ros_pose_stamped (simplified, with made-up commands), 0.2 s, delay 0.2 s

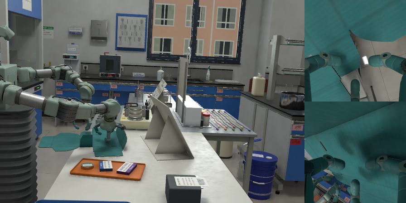R 588 32 875, -10 56 -82, -78 -56 -29, 40, tips 0 -28 132, 24 14 132, -25 14 133. L 468 193 872, -7 -12 -99, -100 0 7, 52, tips 0 34 135, 30 -17 135, -30 -17 135. Base. Camera 478 -1685 1389, 21 96 -17, 98 -21 5
right_pose: {position: {x: 0.5880, y: 0.0317, z: 0.8754}, orientation: {x: -0.867, y: 0.400, z: 0.170, w: 0.245}}
right_gripper: {position: 0.0402}
right_thumb: {thumb_x: 0.0000, thumb_y: -0.0282, thumb_z: 0.1322}
right_index: {index_x: 0.0240, index_y: 0.0141, index_z: 0.1321}
right_middle: {middle_x: -0.0246, middle_y: 0.0140, middle_z: 0.1326}
left_pose: {position: {x: 0.4680, y: 0.1929, z: 0.8715}, orientation: {x: 0.708, y: -0.703, z: 0.019, w: 0.068}}
left_gripper: {position: 0.0525}
left_thumb: {thumb_x: 0.0000, thumb_y: 0.0340, thumb_z: 0.1348}
left_index: {index_x: 0.0298, index_y: -0.0168, index_z: 0.1347}
left_middle: {middle_x: -0.0298, middle_y: -0.0174, middle_z: 0.1352}
base: {forward: 0.0000, left: 0.0000, turn_left: 0.000}

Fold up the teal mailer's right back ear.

right_pose: {position: {x: 0.5873, y: 0.0317, z: 0.8599}, orientation: {x: -0.867, y: 0.400, z: 0.170, w: 0.245}}
right_gripper: {position: 0.0410}
right_thumb: {thumb_x: 0.0000, thumb_y: -0.0282, thumb_z: 0.1326}
right_index: {index_x: 0.0249, index_y: 0.0141, index_z: 0.1326}
right_middle: {middle_x: -0.0249, middle_y: 0.0141, middle_z: 0.1327}
left_pose: {position: {x: 0.4672, y: 0.1926, z: 0.8718}, orientation: {x: 0.708, y: -0.703, z: 0.019, w: 0.068}}
left_gripper: {position: 0.0519}
left_thumb: {thumb_x: 0.0000, thumb_y: 0.0339, thumb_z: 0.1348}
left_index: {index_x: 0.0301, index_y: -0.0169, index_z: 0.1348}
left_middle: {middle_x: -0.0304, middle_y: -0.0177, middle_z: 0.1351}
base: {forward: 0.0001, left: -0.0003, turn_left: 0.000}
